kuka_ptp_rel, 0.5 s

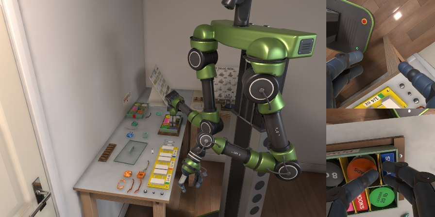R joints 71 -21 127 -25 -84 -133, 133 -491 57, 5 9 -99, 51 85 10, 6, tips 0 -12 145, 12 11 147, -12 11 146. L joints -33 -30 139 -29 -81 -135, 302 140 97, 0 0 -100, 97 25 0, 52, tips 0 35 145, 12 -34 147, -12 -34 147. Torso joints 697. Base. Camera 701 914 893, -30 -86 -42, -94 33 -1

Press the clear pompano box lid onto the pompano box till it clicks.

R: PTP_REL {A1 -3.77, A2 1.77, A3 2.44, A4 10.78, A5 -12.61, A6 -6.33}
R: GRIP(8.1)
R: SET_thumb({thumb_x 0.0, thumb_y -1.7, thumb_z 1.0})
L: GRIP(52.6)
